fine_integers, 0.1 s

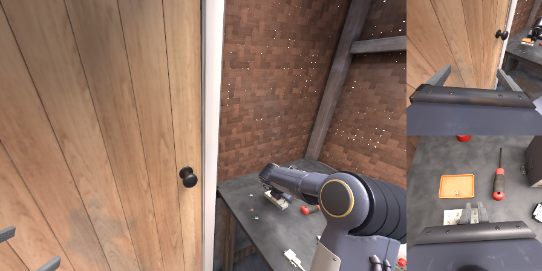R 472 -521 851, 15 -62 -77, -97 -23 0, 15. L 310 235 1081, 81 -48 -33, -55 -81 -20, 110. Base. Camera 60 -25 1379, 89 -24 -40, -26 -97 0
47160,-52149,85083,20533,-16157,7434,1466,30987,23458,108107,22610,-8751,16928,11000,0,0,0

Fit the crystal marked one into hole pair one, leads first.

47078,-52133,84883,20527,-16159,7440,1466,30993,23456,108107,22604,-8750,16937,11000,6,-9,3
